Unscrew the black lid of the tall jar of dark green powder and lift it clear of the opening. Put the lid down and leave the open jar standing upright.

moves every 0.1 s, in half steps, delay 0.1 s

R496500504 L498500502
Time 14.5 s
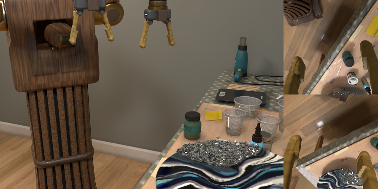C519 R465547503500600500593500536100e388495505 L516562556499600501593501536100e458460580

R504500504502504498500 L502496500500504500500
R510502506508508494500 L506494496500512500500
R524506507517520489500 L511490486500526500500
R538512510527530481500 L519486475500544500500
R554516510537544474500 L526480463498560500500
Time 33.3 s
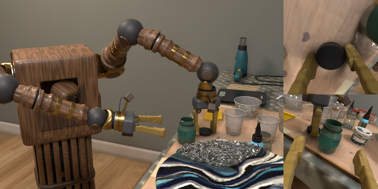C519 R519618506599515503503500400088e395578499 L556632522500600500404500471048e491545550

R500496508
hold
L498500504500500500518
hold
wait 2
L500494502
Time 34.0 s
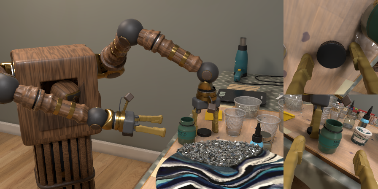C519 R519618506599515503503500400088e395578499 L556633522500600500404500471066e491545550

L500480502
L500460502
L498430504
L498408504500500498505
L498390502
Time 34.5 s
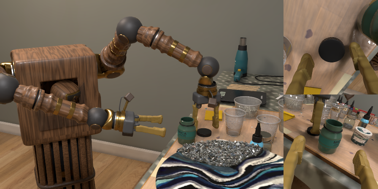C519 R519618506599515503503500400088e395578499 L557626522500600500404500471066e490544551

L498388502500500500519
L498402502
L498422504
L498452504
L498474504
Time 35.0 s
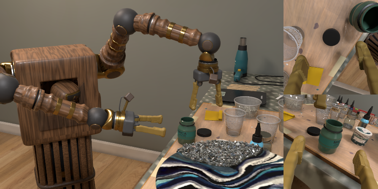C519 R519618506599515503503500400088e395578499 L557607522500600500404500471086e487537555

hold
hold
hold
hold
hold
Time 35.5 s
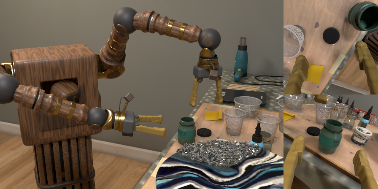C519 R519618506599515503503500400088e395578499 L556605522500600500404500471086e487536556

hold
hold
hold
hold
hold
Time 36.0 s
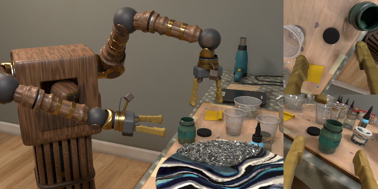C519 R519618506599515503503500400088e395578499 L556605522500600500404500471086e487536556

done
